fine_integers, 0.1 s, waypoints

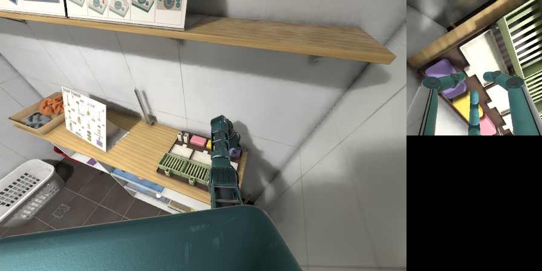R 231 522 870, -3 -7 -100, -100 -5 4, 40, tips 0 -28 152, 25 14 153, -24 14 152. Base. Head 83 49. Camera 39 78 1557, 8 65 -75, 99 -12 0
23133,52155,86981,22288,-21094,318,4031,0,-2828,15238,2494,1440,15268,-2449,1414,15242,0,0,0,14482,8503

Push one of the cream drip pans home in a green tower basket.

23415,51754,86490,22260,-21047,308,3998,0,-2826,15242,2440,1451,15203,-2451,1458,15205,-1,0,2,14480,8504
